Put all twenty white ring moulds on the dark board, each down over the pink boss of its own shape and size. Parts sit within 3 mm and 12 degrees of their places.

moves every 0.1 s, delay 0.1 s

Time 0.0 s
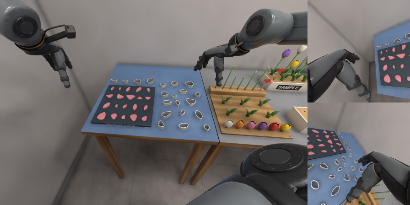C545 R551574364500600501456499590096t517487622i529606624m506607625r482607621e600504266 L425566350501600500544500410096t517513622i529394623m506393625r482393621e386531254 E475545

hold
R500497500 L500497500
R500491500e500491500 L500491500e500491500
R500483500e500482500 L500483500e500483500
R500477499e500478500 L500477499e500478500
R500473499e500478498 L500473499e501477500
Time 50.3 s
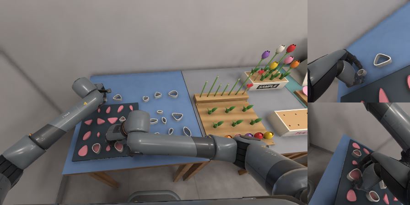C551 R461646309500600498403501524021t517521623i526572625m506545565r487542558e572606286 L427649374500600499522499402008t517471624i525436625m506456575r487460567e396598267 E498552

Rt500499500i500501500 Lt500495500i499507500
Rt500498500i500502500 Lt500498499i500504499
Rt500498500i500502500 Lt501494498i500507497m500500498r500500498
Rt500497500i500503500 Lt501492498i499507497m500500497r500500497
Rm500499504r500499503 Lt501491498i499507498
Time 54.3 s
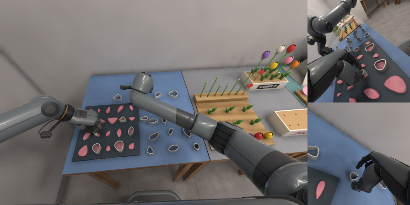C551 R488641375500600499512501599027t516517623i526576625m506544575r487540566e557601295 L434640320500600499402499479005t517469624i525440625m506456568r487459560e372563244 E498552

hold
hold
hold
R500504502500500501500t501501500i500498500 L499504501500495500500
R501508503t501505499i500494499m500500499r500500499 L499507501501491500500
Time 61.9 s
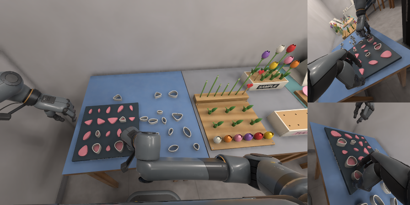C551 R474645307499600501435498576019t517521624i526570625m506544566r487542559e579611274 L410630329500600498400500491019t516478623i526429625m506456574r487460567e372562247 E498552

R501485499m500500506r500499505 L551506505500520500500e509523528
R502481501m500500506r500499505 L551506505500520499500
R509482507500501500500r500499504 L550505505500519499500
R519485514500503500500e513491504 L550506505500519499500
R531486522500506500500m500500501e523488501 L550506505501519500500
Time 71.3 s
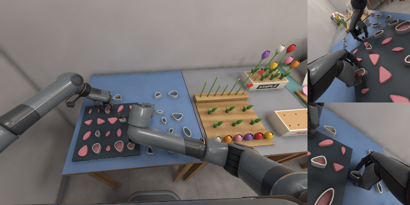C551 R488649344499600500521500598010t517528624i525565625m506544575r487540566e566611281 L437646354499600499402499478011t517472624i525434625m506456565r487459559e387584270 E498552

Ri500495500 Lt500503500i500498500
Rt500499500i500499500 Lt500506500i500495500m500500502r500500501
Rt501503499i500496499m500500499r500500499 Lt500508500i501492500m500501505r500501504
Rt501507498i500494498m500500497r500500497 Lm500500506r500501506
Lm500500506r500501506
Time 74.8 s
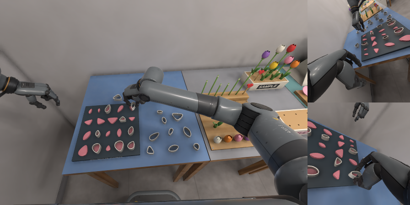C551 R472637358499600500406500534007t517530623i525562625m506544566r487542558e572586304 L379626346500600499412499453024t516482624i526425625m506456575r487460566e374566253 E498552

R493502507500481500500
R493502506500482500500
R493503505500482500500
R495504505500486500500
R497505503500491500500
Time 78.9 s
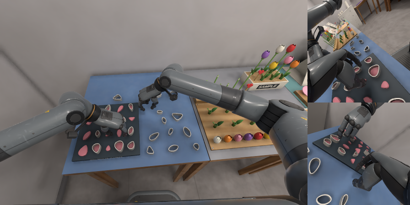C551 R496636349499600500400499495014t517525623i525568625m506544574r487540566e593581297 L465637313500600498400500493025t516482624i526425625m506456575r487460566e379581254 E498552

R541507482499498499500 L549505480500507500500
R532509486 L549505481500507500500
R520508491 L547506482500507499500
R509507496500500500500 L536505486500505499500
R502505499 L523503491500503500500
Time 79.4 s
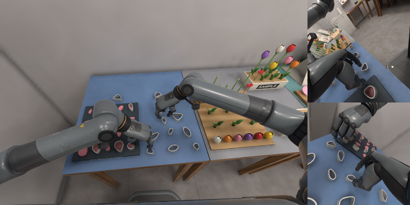C551 R513640342499600500400499493014t517525623i525568625m506544574r487540566e603580288 L491640303500600498400500506025t516482624i526425625m506456575r487460566e391595264 E498552

R500503499 L511503496
L503503498
L500502500500500499500
R500500500 L499501500
L499501500
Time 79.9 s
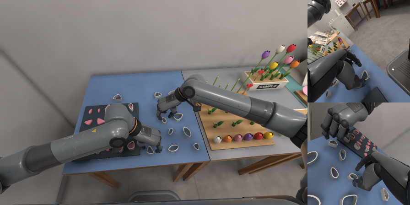C551 R513641341499600500400499493014t517525623i525568625m506544574r487540566e603580288 L495641301500600498400500508025t516482624i526425625m506456575r487460566e393596265 E498552

hold
hold
L499507499
L499515498501501501500
L499517498
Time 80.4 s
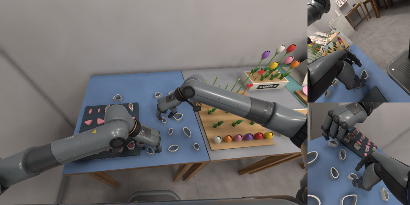C551 R513641341499600500400499493014t517525623i525568625m506544574r487540566e603580288 L495645301499600499400499508025t516482624i526425625m506456575r487460566e393597264 E498552

L500514500
L500510500
L500506500
L500503500
R500500500
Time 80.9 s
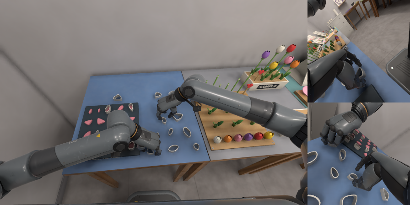C551 R513641341499600500400499493014t517525623i525568625m506544574r487540566e603580288 L495649301499600499400499509025t516482624i526425625m506456575r487460566e394598263 E498552

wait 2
Lt500495500i499506500
hold
Lt500495500i499506500
Lt500496500i499507500
Lt500496500i499507500
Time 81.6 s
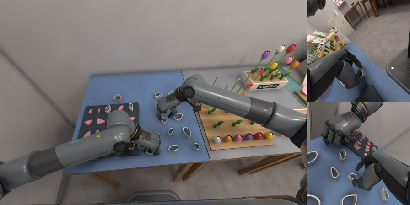C551 R513641341499600500400499493014t517525623i525568625m506544574r487540566e603580288 L495649301499600499400499509017t516477624i525432626m506456575r487460566e394598263 E498552

Lt501499500i500503499
Lt501495499i500505498m500500499r500500499
Lt501493498i499506497m500500497r500500497
L500497500t501491498i499507498
L500493500m500500497r500500497
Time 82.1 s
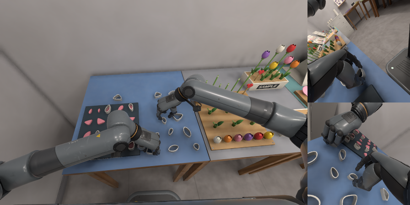C551 R513641341499600500400499493014t517525623i525568625m506544574r487540566e603580288 L495649301499600499400499509015t516477623i525434625m506456572r487460564e394598263 E498552

L500486500t501493499m500500497r500500497
L500478499m500500497
L499478502500498500500i499508498m500500497r500500497
L496485508500494500500
L491491514499489500500t502493499m500500497r500499498
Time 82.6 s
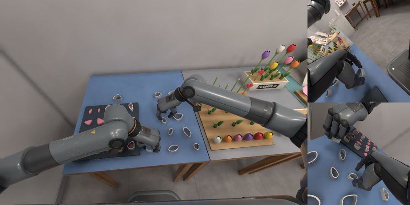C551 R513641341499600500400499493014t517525623i525568625m506544574r487540566e603580288 L494640302499600500400499505015t516477623i525434625m506456568r487460560e392596265 E498552

L488493519499485500500
L486494522500483500500
L486495524500482500500
L486496525500481500500
L486497525500481500500
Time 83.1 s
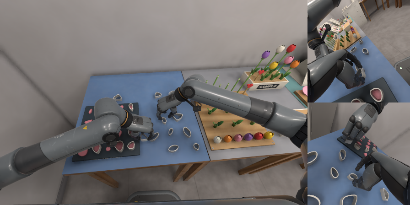C551 R513641341499600500400499493014t517525623i525568625m506544574r487540566e603580288 L487637314499600498404499474015t516477623i525434625m506456566r487459559e390595261 E498552

L486498524501482500500
L486499524501482500500
L486500524500482501500
L486500524500481501500
L486501523500481500500
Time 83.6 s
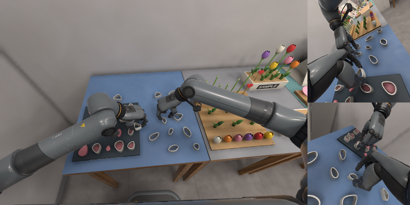C551 R513641341499600500400499493014t517525623i525568625m506544574r487540566e603580288 L479637327499600498418498443015t516477623i525434625m506456566r487459559e391597259 E498552

L486502524500482500500
L486502524500482501500
L486503524501482501500
L488505521501484500500
L492506514500489500500
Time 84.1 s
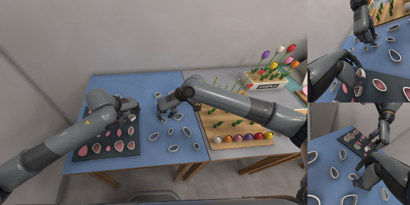C551 R513641341499600500400499493014t517525623i525568625m506544574r487540566e603580288 L473638338500600498439498421015t516477623i525434625m506456566r487459559e394600259 E498552

L496506507500494500500
L498505503
hold
L500502500
hold
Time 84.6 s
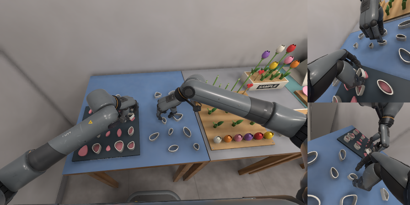C551 R513641341499600500400499493014t517525623i525568625m506544574r487540566e603580288 L471641342500600498446498416015t516477623i525434625m506456566r487459559e395602259 E498552

hold
hold
R498504500500499499500 L502504500501495502500
R497508501 L503509501502492503500
R498511501 L502510501501494502500
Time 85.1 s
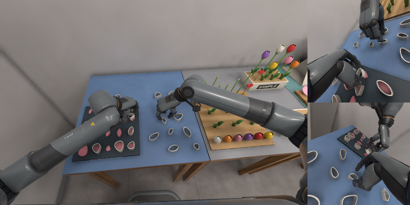C551 R512643342500600500400500492014t517525623i525568625m506544574r487540566e602581289 L472643342498600499451498413015t516477623i525434625m506456566r487459559e398604258 E498552

R499511500 L501509500
R500511499 L500507500
R500510500 L500506500
R500508500 L500504500
R500505500 L500503500
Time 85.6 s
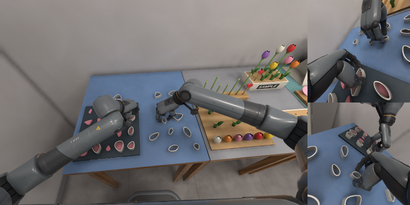C551 R512648342500600500400500492014t517525623i525568625m506544574r487540566e601583288 L472646342497600499452498412015t516477623i525434625m506456566r487459559e399605258 E498552

L500502500
hold
hold
Rt500504500i499495500 Lt501496499i500503499
R500500500 Lt500501500i500501500
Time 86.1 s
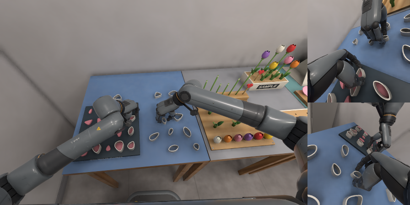C551 R512649342500600500400500492013t517526623i525567625m506544574r487540566e601583288 L472647342497600499452498412015t516477623i525434625m506456566r487459559e399605257 E498552

Ri499495500 Li500499500
Rt500503500i499495500 Lt500502500i500498500
Rt500503500i499495500 Lt500502500i500498500
Rt501500500i500498499 Lt500503500i500497500
Rt501504499i500495498m500500498r500500499 Lt501508500i501491500m500500503r500501503
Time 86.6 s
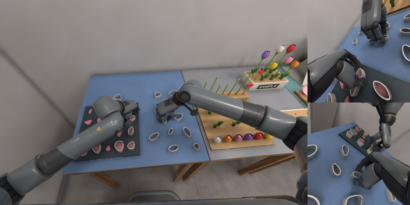C551 R512648342500600500400500492007t516528624i525561625m506544574r487540566e601583288 L472647342497600499452498412020t516480623i525431625m506456566r487459559e399605257 E498552

Rt501506499i500495498m500500497r500500497 Lt501506500i501491500m500500506r500501505
Rt501507498i500494498 Lm500500506r500501506
Rm500500497r500500497 Li500497500m500500505r500500505
Rm500500497r500500497 Lm500500504
Rt501506499m500500497
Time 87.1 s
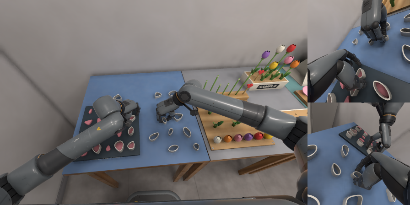C551 R512649342500600500400500492006t517529623i525561625m506544570r487540562e601583288 L472647342497600499452498412030t517486623i526422625m506457573r487460566e399605257 E498552

R500498500m500500497r500500497 L500498500
R500493500 L499494499
R500485500m500500497r500501498 L499487498
R499478500e505488503 L499480499
R494478498500502500500 L498475501500499500500
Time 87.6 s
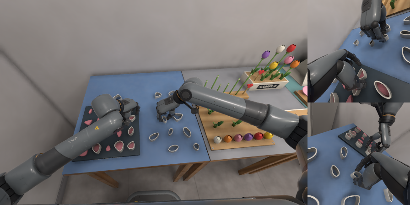C551 R512643342500600500400500492006t516529623i525561625m506544566r487541559e602581289 L471642342497600499452498412030t517486623i526422625m506457575r487460566e398604258 E498552

R484484495500505500500m500501499r500501499 L495471503500498499500
R470490491500510500500 L489465504500497499500
R456492488500514500500 L483458505500495500500
R448493485500516500500 L479454505500494500500
R446495484500517500500 L478453505500494499500
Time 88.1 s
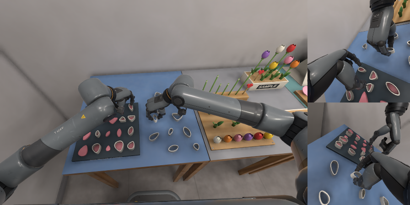C551 R497637338500600500400500509007t516529623i525561625m506545565r487542558e599582291 L466624344498600500458499409030t517486623i526422625m506457575r487460566e395601261 E498552

R447497484501518500500 L479455505500494499500
R447498484501518500500 L480457506500494499500
R447500485501517500500 L480459505499494500500
R447501485501517500500 L479461505500494500500
R446503484501518500500 L481469505500494499500
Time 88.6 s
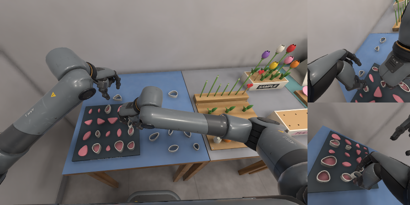C551 R469636329501600500408501540007t516529623i525561625m506545565r487542558e580594295 L455601346499600499468499405030t517486623i526422625m506457575r487460566e391593265 E498552

R447504484501518500500 L487482503500496499500
R454506486501515501500 L493491502500498500500
R468507491500511501500 L497497501
R482507495500506500500
R494506498
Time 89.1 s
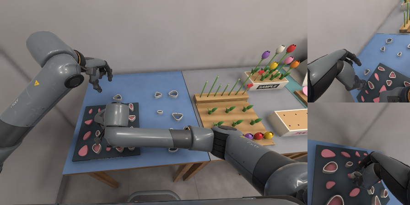C551 R446639323500600500422500563007t516529623i525561625m506545565r487542558e555603293 L450594348500600500473500404030t517486623i526422625m506457575r487460566e390590267 E498552

hold
R501502500
hold
R500501500
hold
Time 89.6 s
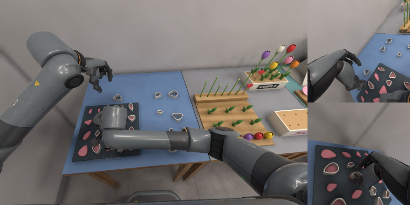C551 R446640323501600500422500563007t516529623i525561625m506545565r487542558e553604292 L450594348500600500473500404030t517486623i526422625m506457575r487460566e389590267 E498552

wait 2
R499505500499503500500
R498510501499505500500
R499512501
R500510500
R500506499
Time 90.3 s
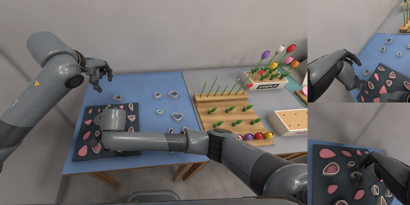C551 R445644323501600499425501566007t516529623i525561625m506545565r487542558e552605291 L450594348500600500473500404030t517486623i526422625m506457575r487460566e390590267 E498552

R500504500
hold
hold
hold
Rt501503499i500497499 Lt500503500i500497500
Rt501500500i500499500
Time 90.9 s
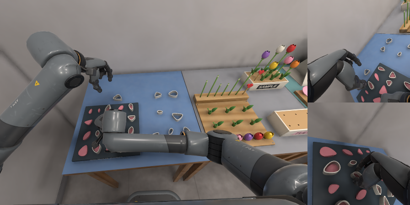C551 R445646323501600499425501566007t516529623i525561625m506545565r487542558e552605290 L450594348500600500473500404030t517486623i526422625m506457575r487460566e389590267 E498552

Rt500499500i500501500
Rt500498500i500502500
Rt500498500i500502500
Rt500497500i500503500
Rt500494500i501508500m500499504r500499503
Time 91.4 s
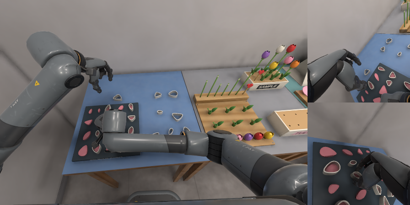C551 R445646323501600499425501566011t516527623i525563625m506545565r487542558e552605290 L450594348500600500473500404034t517488623i527419625m506457575r487460566e389590267 E498552

Rm500499507r500499505
Rm500499507r500499506
Rm500500505r500499505
Ri500501500m500500503r500500504
Rm500500502r500500502
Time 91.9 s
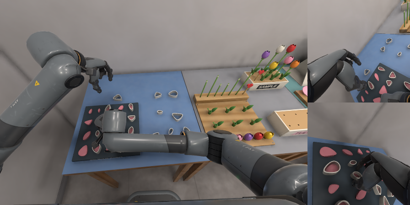C551 R445646323501600499425501566019t516521623i526571625m506544573r487540565e552605290 L450594348500600500473500404034t517488623i527419625m506457575r487460566e389590267 E498552

Rr500500501
Rm500500501
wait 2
R500498500
R500494499
R500488499e500495506
R500482500
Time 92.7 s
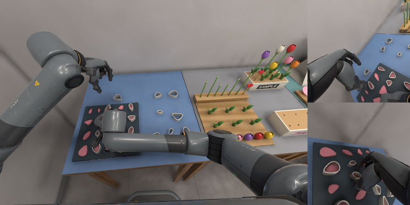C551 R445645323500600499425501566020t516521623i526571625m506544575r487540566e552605290 L450594348500600500473500404034t517488623i527419625m506457575r487460566e389590267 E498552

R506480502500501500500
R515482504500503500500
R528481507500504500500
R539479510499505500500
R547477512499506500500
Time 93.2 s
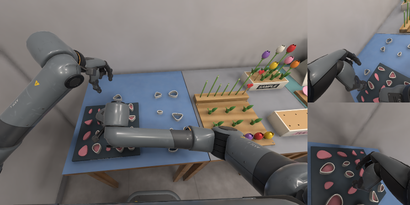C551 R454634325500600499428501569020t516521623i526571625m506544575r487540566e561603292 L450594348500600500473500404034t517488623i527419625m506457575r487460566e390590267 E498552

R549477513500507499500
R549478513500507499500 L505503502
R548478513500506499500 L513508506500499500500
R549479513500506499500e536490493 L523513512500498500500
R549479513500507500500e535489492 L534520516
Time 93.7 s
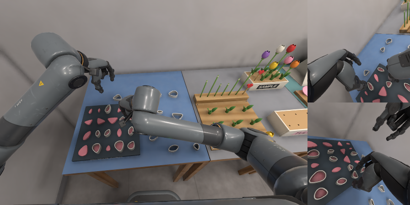C551 R479621332500600499437501577020t516521623i526571625m506544575r487540566e580600289 L454596350500600500474500403034t517489623i527419625m506457575r487460566e392591271 E498552

R549480513499507500500 L540524519500498501500
R549480513499506499500 L541525520500498500500
R549480512500506499500 L541524520500498500500
R549481512500507500500 L541524519500498500500
R548481512500507500500 L541524519501498500500
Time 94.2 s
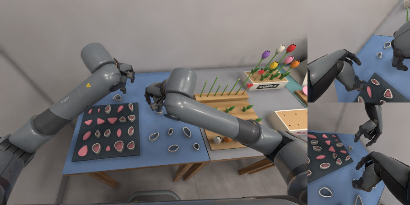C551 R503611338500600499446501584020t516521623i526571625m506544575r487540566e594596283 L472608359500600499477499403034t517489623i527419625m506457575r487460566e403594281 E498552

R548481513500506500500 L541524520501498500500
R548482513500506499500 L541524520500498500500
R548483512500507499500 L541524519500498499500
R549483512500507500500 L541525519501498499500
R549483512500507500500 L541525520501498500500
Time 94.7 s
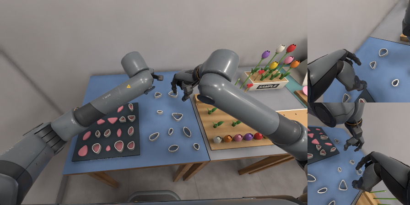C551 R531601345500600499457501590020t516521623i526571625m506544575r487540566e610587271 L496622370499600498481498402034t517489623i527419625m506457575r487460566e425596293 E498552

R549483513500507500500 L541524520501498500500
R549484513500506500500 L541525520501498499500
R542489511500505499500 L541525520500497499500
R529494507500504499500 L540524520
R516498504 L535521517501498499500
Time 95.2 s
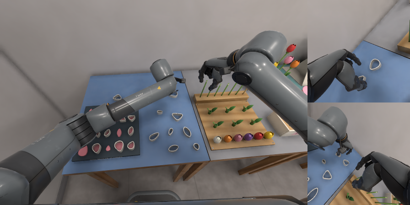C551 R556593351500600500467500595020t516521623i526571625m506544575r487540566e616582264 L518635381499600498485498401034t517489623i527419625m506457575r487460566e449592299 E498552

R506499502500501500500 L524515511
L513509506
L505506503
L500504501
hold
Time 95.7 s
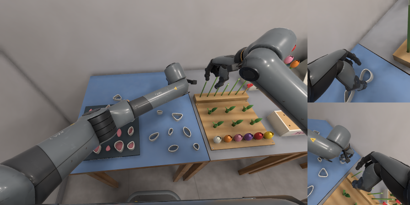C551 R558593352500600499469500595020t516521623i526571625m506544575r487540566e616582263 L527641386499600499486499401034t517489623i527419625m506457575r487460566e458589299 E498552

L500501500
hold
hold
hold
L500507499
